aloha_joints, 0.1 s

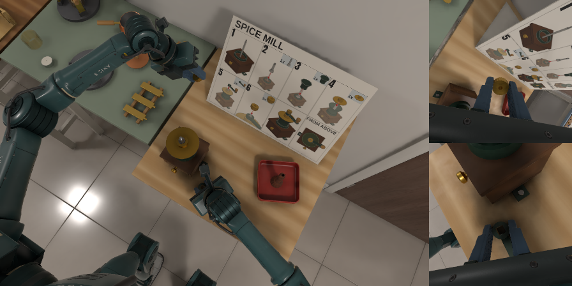R joints 54 30 -77 107 -123 63 4, 423 11 17, 18 46 -87, 93 -36 0, 27. L joints 83 31 -66 66 -93 77 57, 644 158 221, 30 -41 -86, 36 -79 50, 25. Torso joints 418. Base. Camera 304 -106 927, 27 17 -95, 52 -86 0
[1.442, 0.549, -1.153, 1.146, -1.619, 1.352, 0.999, 0.22, 0.947, 0.518, -1.346, 1.860, -2.151, 1.105, 0.071, 0.24, 0.418, 0.000, 0.000, 0.000]

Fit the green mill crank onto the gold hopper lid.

[1.442, 0.551, -1.153, 1.148, -1.619, 1.352, 1.000, 0.14, 0.969, 0.521, -1.331, 1.884, -2.130, 1.134, 0.083, 0.16, 0.418, 0.000, 0.000, 0.000]
